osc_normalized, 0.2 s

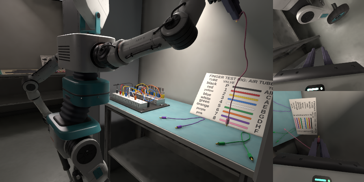R 439 -563 1391, 78 -20 -60, 57 -18 80, 12. L 63 372 513, 49 -19 -85, -77 36 -52, 30. Base. Camera -325 -834 1207, 65 73 -21, 75 -65 5

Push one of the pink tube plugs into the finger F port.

[0.000, 0.000, 0.000, 0.000, 0.000, 0.000, 0.99, 0.000, 0.000, 0.000, 0.000, 0.000, 0.000, 0.54, 0.000, 0.000, 0.000]
